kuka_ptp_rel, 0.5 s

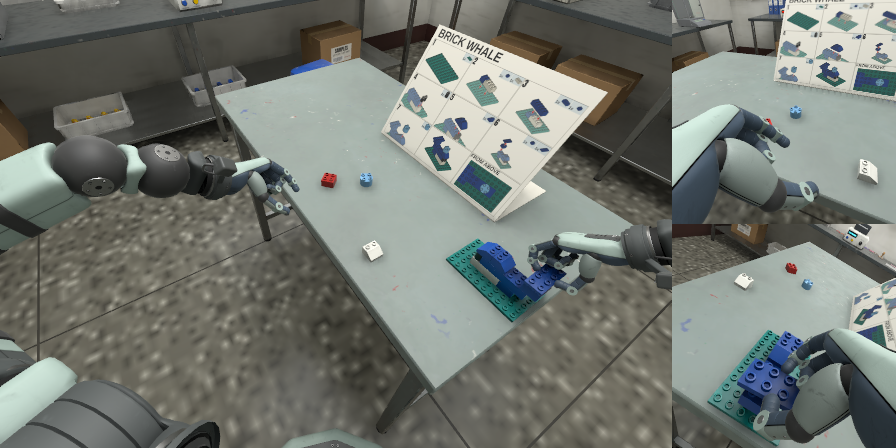R joints 134 48 29 94 14 -47 -66, 491 -221 879, -31 26 -91, 63 78 0, 16, tips 14 19 91, 15 58 93, 5 38 55, -8 36 48. L joints 155 81 38 126 39 -5 -17, 466 225 952, 8 -71 -70, -99 -12 0, 28, tips 13 -11 104, 13 -67 105, 5 -37 62, -8 -34 55. Torso joints 602. Base. Camera 127 25 1332, 62 21 -76, 32 -95 0

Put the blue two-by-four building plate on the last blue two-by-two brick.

R: PTP_REL {A1 -5.35, A2 1.65, A3 2.31, A4 -2.59, A5 -3.04, A6 -4.27, A7 2.53}
R: GRIP(1.3)
L: GRIP(27.7)
